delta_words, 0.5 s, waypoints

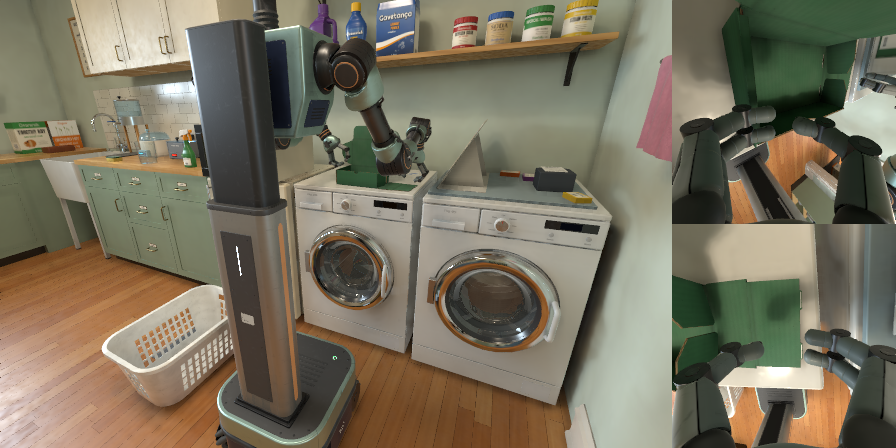R 316 300 1342, -4 95 31, 84 20 -51, 39, tips 0 -29 130, 12 28 131, -12 28 130. L 34 249 1496, 54 80 -24, 66 -59 -47, 16, tips 0 17 130, 12 -16 130, -12 -16 131. Base. Camera 1195, -1 35 94, 100 3 0

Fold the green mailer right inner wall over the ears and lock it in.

R right 26 up 1 away 1 ccw 1 close 1t500500500i500500500m500500500 L right 22 near 5 ccw 1 open 1t500500500i500500501m500500500 B494532490
